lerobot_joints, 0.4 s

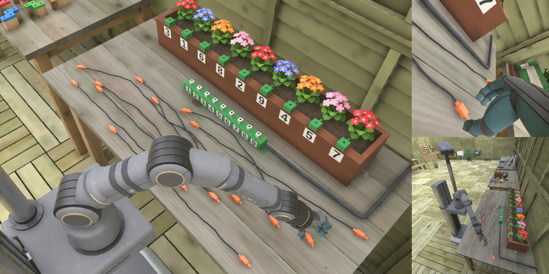R joints 40 49 -3 82 16 10 -38, 498 -387 46, -10 -22 -97, 93 -38 -1, 39, tips 12 14 105, 18 65 105, 3 65 105. Torso joints 565. Base. Camera -2 -494 1035, 41 45 -79, 74 -67 0
{"j1.pos": 39.7, "j2.pos": 49.1, "j3.pos": -3.0, "j4.pos": 82.5, "j5.pos": 16.0, "j6.pos": 10.0, "j7.pos": -38.1, "grip.pos": 48, "thumb_x.pos": 12.3, "thumb_y.pos": 13.6, "thumb_z.pos": 104.6, "index_x.pos": 18.0, "index_y.pos": 64.9, "index_z.pos": 105.3, "middle_x.pos": 2.9, "middle_y.pos": 64.8, "middle_z.pos": 105.0, "t1.pos": 565.3, "forward.pos": 0.0, "left.pos": 0.0, "turn_left.pos": 0.0}

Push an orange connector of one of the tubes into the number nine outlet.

{"j1.pos": 39.3, "j2.pos": 51.9, "j3.pos": -2.8, "j4.pos": 81.1, "j5.pos": 16.1, "j6.pos": 8.5, "j7.pos": -37.8, "grip.pos": 34, "thumb_x.pos": 12.3, "thumb_y.pos": 20.6, "thumb_z.pos": 104.6, "index_x.pos": 18.0, "index_y.pos": 59.9, "index_z.pos": 105.3, "middle_x.pos": 3.9, "middle_y.pos": 59.8, "middle_z.pos": 105.0, "t1.pos": 565.3, "forward.pos": 0.0, "left.pos": -0.1, "turn_left.pos": 0.0}
